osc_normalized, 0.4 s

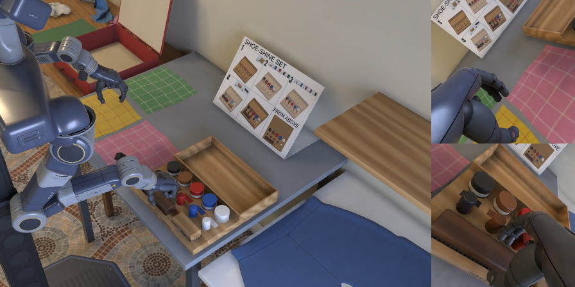R 328 -202 52, 0 0 -100, 100 8 0, 49, tips 15 14 125, 23 79 126, 6 79 126, -10 41 63, -22 39 57. L 363 194 183, 0 -1 -100, -94 33 0, 49, tips 15 -15 125, 24 -79 126, 6 -79 126, -10 -40 66, -22 -39 60. Base. Camera -196 -1164 1290, 45 59 -67, 82 -58 4

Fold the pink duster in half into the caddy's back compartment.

[-0.005, 0.003, 0.220, 0.000, 0.000, 0.000, -0.01, 0.000, 0.000, 0.000, 0.000, 0.000, 0.000, 0.000, 0.000, 0.000, 0.000, 0.000, 0.014, -0.002, -0.001, 0.010, 0.014, -0.003, -0.054, -0.029, 0.002, 0.088, -0.02, 0.000, 0.000, 0.000, 0.000, 0.000, 0.000, 0.000, 0.000, 0.000, 0.000, 0.000, 0.000, 0.000, 0.000, 0.000, 0.000, 0.000, 0.000]
